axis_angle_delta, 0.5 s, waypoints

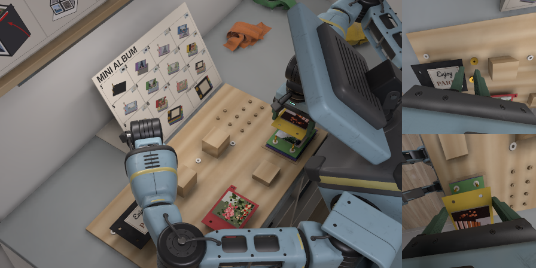R 371 -115 102, 0 -1 -100, 100 0 0, 99. L 569 283 95, 0 2 -100, -35 -93 -1, 23. Base. Camera 15 846 1224, 37 -53 -76, -82 -58 0

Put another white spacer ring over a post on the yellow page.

right position: 0.0 0.0 -0.3; rotation: 0.61 -0.62 0.50 0.1; gripper: 9.5
left position: 5.8 12.7 -0.4; rotation: 0.01 -0.02 1.00 23.8
base: 0.0 0.0 0.0
